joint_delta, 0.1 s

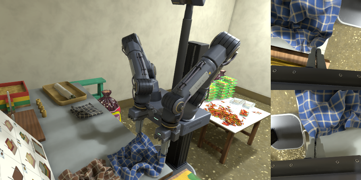R joints -38 60 16 78 -32 63 -22, 403 171 856, 2 0 -100, 100 1 2, 2. L joints 26 18 11 111 -30 48 -79, 400 344 856, 2 0 -100, -99 -14 -2, 2. Torso joints 446. Base. Camera 904 759 1390, -57 -72 -39, -80 59 7

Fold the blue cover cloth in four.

R508439506546507512498498 L497453517504522537465498 B500500500
